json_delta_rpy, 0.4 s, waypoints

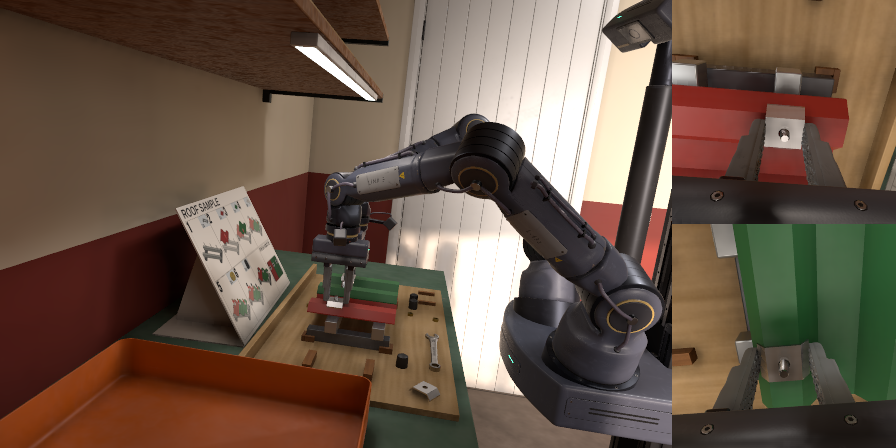R 551 -98 89, 1 0 -100, 0 100 0, 41. L 552 102 102, 0 0 -100, 100 0 0, 31. Base. Camera 428 1059 439, 14 -97 -19, -98 -16 9

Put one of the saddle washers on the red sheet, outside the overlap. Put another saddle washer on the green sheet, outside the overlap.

{"right": {"position": {"x": -0.1, "y": 0.1, "z": 0.0}, "grip": 0.29}, "left": {"position": {"x": 0.4, "y": 0.6, "z": -3.0}, "rotation": {"roll": -0.1, "pitch": -0.1, "yaw": 0.0}, "grip": 0.00}, "base": {"forward": 0.0, "left": -0.1, "turn_left": 0.0}}
